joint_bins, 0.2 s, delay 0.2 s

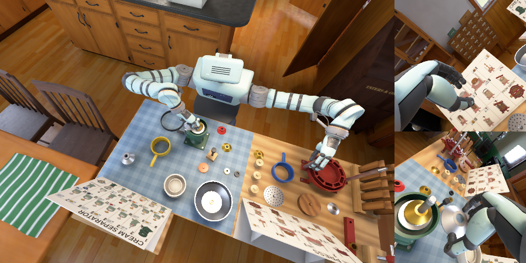R joints 123 69 -56 110 142 -87 27, 485 -59 240, 1 0 -100, 26 97 0, 32, tips 14 9 92, 13 71 93, 5 37 53. L joints 135 113 -67 95 126 -91 40, 538 444 360, 33 -3 -94, -94 7 -34, 28, tips 13 -19 105, 20 -60 105, 6 -60 106. Torso joints 62. Base. Camera 876 90 970, -45 -13 -88, -33 94 3

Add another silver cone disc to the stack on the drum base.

130 130 124 139 125 139 128 55 128 128 128 128 128 128 128 128 128 129 128 129 127 128 127 129 88 128 128 128 128 128 128 128 128 128 127 128 128 128
